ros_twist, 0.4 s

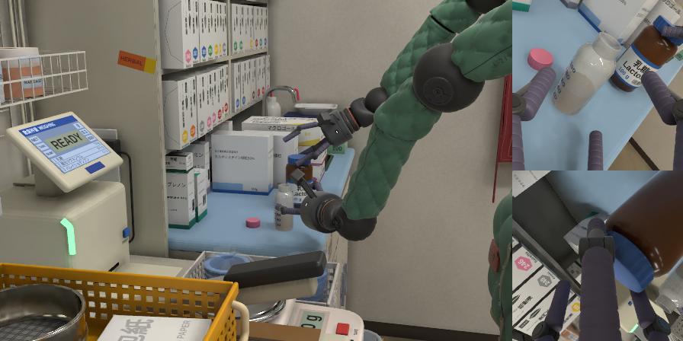R 603 -434 154, 84 13 -53, -52 -7 -85, 68. L 566 -253 73, 57 -80 -16, -32 -41 85, 82. Camera 368 982 473, 22 -94 -25, -97 -23 -1

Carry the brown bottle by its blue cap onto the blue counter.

right_twist: {linear: {x: 0.000, y: 0.000, z: -0.008}, angular: {x: 0.00, y: 0.00, z: 0.00}}
right_gripper: {position: 0.029}
left_twist: {linear: {x: 0.059, y: -0.076, z: -0.026}, angular: {x: -0.06, y: -0.05, z: 0.03}}
left_gripper: {position: 0.072}
